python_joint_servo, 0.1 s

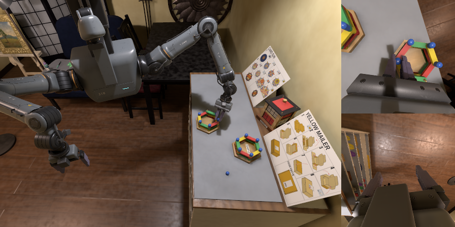R joints 132 38 -122 110 -75 29 156, 463 -223 278, 0 0 -100, 0 -100 0, 94. L joints -7 126 -57 108 2 32 -117, 292 577 104, 26 -32 -91, -77 -64 0, 17. Torso joints 524. Base. Camera 937 105 1011, -65 16 -75, 29 96 -4
right.servo_j([2.302, 0.661, -2.134, 1.917, -1.310, 0.499, 2.731])
right.gripper.move(0.094)
left.servo_j([-0.128, 2.203, -0.991, 1.884, 0.037, 0.565, -2.043])
left.gripper.move(0.017)
torso.move(0.524)
base.move(0.000, 0.000, 0.000)

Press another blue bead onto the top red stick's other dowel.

left.servo_j([-0.139, 2.184, -0.982, 1.876, 0.034, 0.554, -2.048])
left.gripper.move(0.000)
